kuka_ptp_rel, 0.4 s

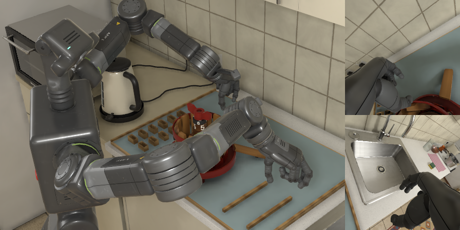R joints 132 46 -125 106 -101 73 -97, 511 -263 265, 0 0 -100, 91 -43 0, 60, tips 15 9 124, 24 84 125, 6 84 125, -10 40 66, -21 39 59. L joints 121 39 -121 106 74 -82 104, 506 233 206, -2 1 -100, -78 -62 1, 27, tips 15 -18 124, 15 -76 126, 6 -43 74, -10 -40 66, -22 -39 60. Torso joints 379. Base. Camera 70 -1318 1186, 13 83 -53, 98 -20 -7

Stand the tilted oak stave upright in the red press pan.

R: PTP_REL {A1 0.04, A2 0.03, A3 0.00, A4 0.07, A5 -0.01, A6 0.02, A7 0.03}
R: GRIP(60.0)
L: PTP_REL {A1 -6.67, A2 -11.48, A3 0.81, A4 -14.57, A5 5.87, A6 -7.79, A7 9.85}
L: GRIP(26.8)
